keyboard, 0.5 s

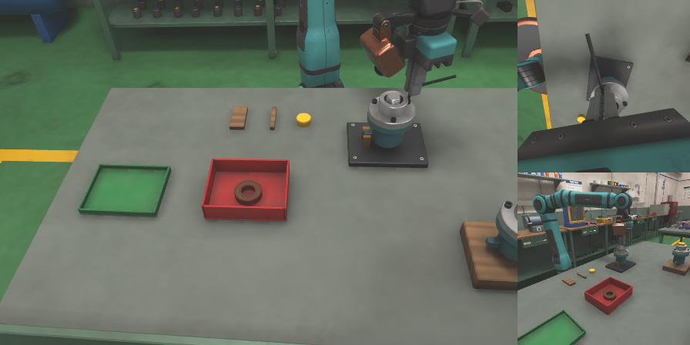R 246 527 693, -1 100 0, 30 0 -95, 4. Camera 662, -5 73 68, 100 7 0

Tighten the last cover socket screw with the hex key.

> s1 e20 x4
